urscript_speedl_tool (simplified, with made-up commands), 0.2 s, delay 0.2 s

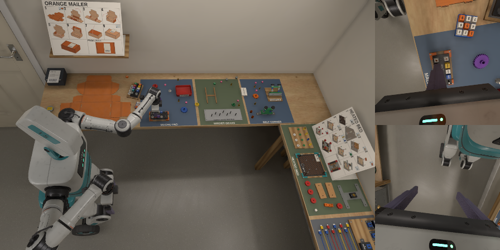R -245 1329 342, 0 100 0, -10 0 100, 128. L -73 1543 984, 1 100 1, -8 -1 100, 0. Base. Camera 2394, 8 86 51, 100 -10 0

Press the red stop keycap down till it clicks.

right: speedl(in_tool([0.000, 0.000, 0.000, 0.00, 0.00, 0.00]), a=5)
right: rq_move(0)
left: speedl(in_tool([0.000, 0.000, -0.022, 0.00, 0.00, 0.00]), a=5)
left: rq_move(255)
set_base([0.000, 0.000, 0.00])
